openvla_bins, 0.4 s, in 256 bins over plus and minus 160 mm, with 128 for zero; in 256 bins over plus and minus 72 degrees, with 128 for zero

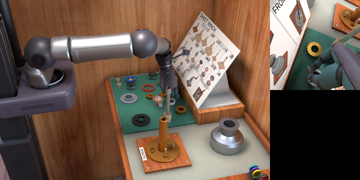R 186 22 1524, 23 66 72, 4 73 -68, 0, tips 15 37 124, 16 56 126, 7 45 63, -10 43 56, -22 42 51. Base. Camera 954, -3 -82 -57

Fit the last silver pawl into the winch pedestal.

52 139 115 128 133 132 1 128 128 128 128 128 128 128 128 128 128 128 128 128 128 128 128 128 128
